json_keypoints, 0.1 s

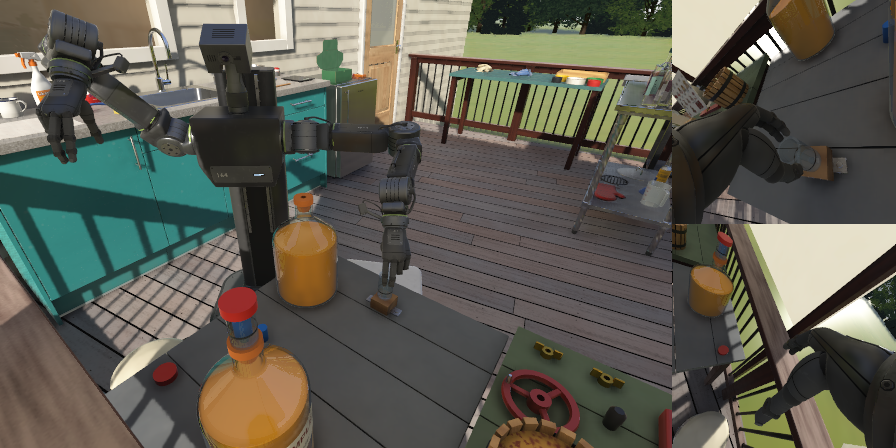R 540 -176 425, 0 0 -100, 100 0 0, 81, tips 13 -11 103, 20 89 104, 5 90 105, -8 34 56, -18 32 51. L 530 414 102, 0 0 -100, -100 9 0, 40, tips 13 -13 104, 20 -66 105, 5 -66 105, -9 -34 56, -18 -33 50. Base. Camera 1178 267 637, -86 3 -51, 3 100 1
{"right": {"points": [540.3, -175.8, 545.1, 489.7, -176.0, 425.2, 590.3, -175.9, 425.0], "thumb": [12.7, -10.6, 103.2], "index": [19.7, 88.9, 104.3], "middle": [5.4, 89.6, 105.3], "ring": [-8.5, 33.5, 55.9], "little": [-18.4, 32.3, 50.6]}, "left": {"points": [529.7, 414.0, 222.4, 499.6, 416.5, 102.4, 559.8, 411.0, 102.4], "thumb": [12.6, -12.8, 104.3], "index": [19.7, -66.0, 105.2], "middle": [5.4, -65.8, 105.3], "ring": [-8.5, -33.6, 55.7], "little": [-17.7, -32.8, 50.1]}, "base": [0.0, 0.0, 0.000]}

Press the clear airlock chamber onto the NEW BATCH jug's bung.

{"right": {"points": [540.1, -175.8, 545.1, 489.7, -175.9, 425.2, 590.3, -175.8, 425.1], "thumb": [12.5, -10.3, 103.3], "index": [19.2, 89.0, 104.3], "middle": [5.5, 89.6, 105.3], "ring": [-8.5, 33.6, 56.3], "little": [-18.2, 32.7, 50.2]}, "left": {"points": [529.9, 413.2, 213.2, 503.8, 415.3, 93.2, 556.2, 410.5, 93.3], "thumb": [12.6, -15.9, 104.3], "index": [19.6, -60.9, 105.2], "middle": [5.4, -60.8, 105.3], "ring": [-8.6, -33.6, 55.5], "little": [-17.3, -32.7, 50.2]}}
